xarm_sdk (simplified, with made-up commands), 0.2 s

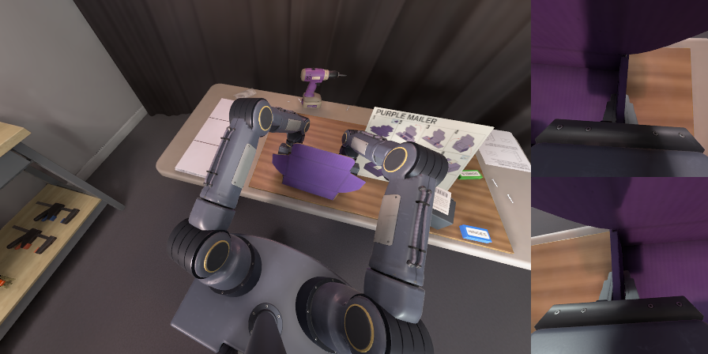R 530 -109 35, -40 -9 -91, -6 100 -7, 14. L 518 123 38, -42 -2 -91, -4 100 0, 9. Base. Camera 35 27 761, 48 20 -85, 39 -92 0
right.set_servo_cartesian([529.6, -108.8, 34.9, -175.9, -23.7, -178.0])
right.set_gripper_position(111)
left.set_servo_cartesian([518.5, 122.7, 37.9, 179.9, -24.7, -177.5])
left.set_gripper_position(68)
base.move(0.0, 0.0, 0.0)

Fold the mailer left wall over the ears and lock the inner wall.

right.set_servo_cartesian([524.9, -110.7, 18.9, -175.0, -24.8, -177.9])
right.set_gripper_position(97)
left.set_servo_cartesian([519.3, 122.4, 38.6, 179.9, -24.8, -176.9])
left.set_gripper_position(30)
base.move(0.0, 0.1, 0.0)
